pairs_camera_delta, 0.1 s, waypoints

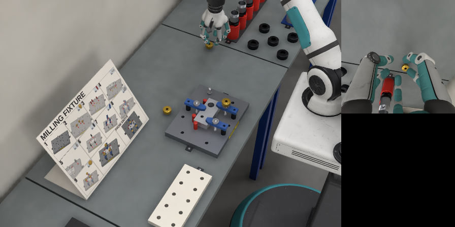R 181 -320 2069, 3 65 76, -32 -71 63, 45, tips 0 -30 147, 29 -9 147, 18 25 147, -18 24 146, -28 -9 146. Base. Camera 1497, -2 -65 -76

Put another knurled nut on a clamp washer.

position x=-9 y=-28 z=+90 rotation rx=-0.1 ry=-13.0 rz=-15.4 grip=-1 thumb thumb_x=+0 thumb_y=+1 thumb_z=+0 index index_x=-1 index_y=-1 index_z=+0 middle middle_x=+1 middle_y=+0 middle_z=-1 ring ring_x=+1 ring_y=+0 ring_z=+0 little little_x=+0 little_y=+0 little_z=+0 | base forward=+0 left=+0 turn_left=+0.0
